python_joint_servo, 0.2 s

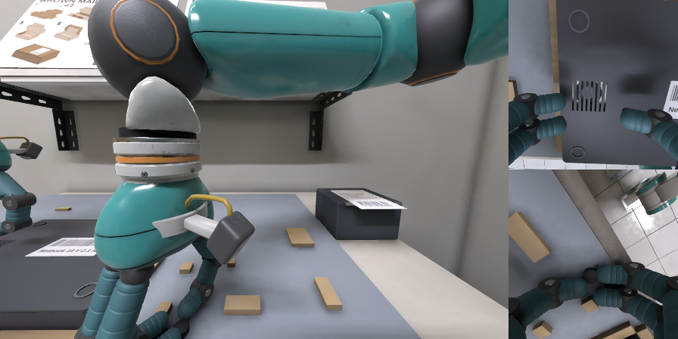R joints 116 26 -86 113 87 -79 -38, 325 74 806, 0 1 -100, -87 50 0, 6, tips 0 -14 129, 12 11 130, -12 7 129. L joints 66 102 -44 119 -83 79 -51, 413 382 853, 0 0 -100, 1 -100 0, 47, tips 0 32 129, 12 -31 131, -12 -31 131. Torso joints 392. Base. Head 0 8. Camera 189 0 977, 99 0 -14, 0 -100 0
right.servo_j([2.025, 0.447, -1.501, 1.967, 1.518, -1.371, -0.658])
right.gripper.move(0.006)
right.move_thumb(0.000, -0.014, 0.129)
right.move_index(0.012, 0.011, 0.130)
right.move_middle(-0.012, 0.007, 0.129)
left.servo_j([1.144, 1.774, -0.775, 2.082, -1.449, 1.382, -0.883])
left.gripper.move(0.047)
left.move_thumb(0.000, 0.032, 0.129)
left.move_index(0.012, -0.031, 0.131)
left.move_middle(-0.012, -0.031, 0.131)
torso.move(0.392)
base.move(0.000, 0.000, 0.000)
head.move(-0.002, 0.138)

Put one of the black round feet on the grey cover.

right.servo_j([2.036, 0.455, -1.487, 1.976, 1.534, -1.381, -0.658])
right.gripper.move(0.003)
right.move_thumb(0.000, -0.013, 0.128)
right.move_index(0.012, 0.009, 0.129)
right.move_middle(-0.012, 0.006, 0.129)
left.servo_j([1.144, 1.775, -0.775, 2.083, -1.448, 1.382, -0.883])
left.move_index(0.012, -0.032, 0.131)
